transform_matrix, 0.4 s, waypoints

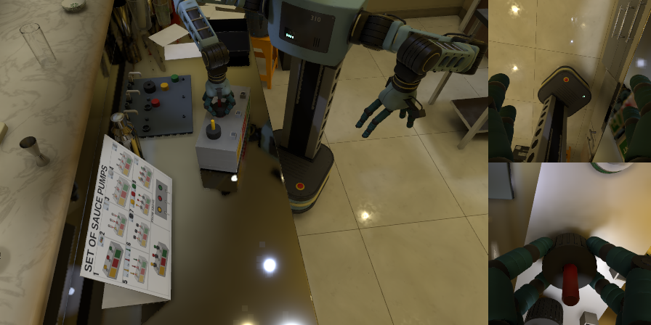R 451 -151 158, 0 0 -100, -66 75 0, 30, tips 19 -23 130, 19 23 131, -19 23 130, -19 -23 131. L 423 380 337, 0 0 -100, 73 -69 0, 112, tips 19 66 131, 19 -66 131, -19 -66 131, -19 66 131. Base. Camera 1162 379 1000, -52 -31 -80, -51 86 0
right matrix: -0.749 -0.662 -0.001 0.451 -0.662 0.749 0.003 -0.151 -0.001 0.003 -1.000 0.158; gripper: 0.030; thumb: 0.019 -0.023 0.130; index: 0.019 0.023 0.131; middle: -0.019 0.023 0.130; ring: -0.019 -0.023 0.131
left matrix: 0.688 0.725 -0.005 0.423 0.725 -0.688 -0.002 0.380 -0.005 -0.002 -1.000 0.337; gripper: 0.112; thumb: 0.019 0.066 0.131; index: 0.019 -0.066 0.131; middle: -0.019 -0.066 0.131; ring: -0.019 0.066 0.131
base: 0.000 0.000 0.000

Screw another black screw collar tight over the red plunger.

right matrix: -0.974 0.226 -0.007 0.451 0.226 0.974 0.001 -0.152 0.007 -0.001 -1.000 0.159; gripper: 0.016; thumb: 0.019 -0.012 0.127; index: 0.020 0.004 0.124; middle: -0.018 0.005 0.124; ring: -0.018 -0.004 0.125
left matrix: 0.688 0.726 -0.005 0.422 0.726 -0.688 -0.002 0.380 -0.005 -0.002 -1.000 0.337
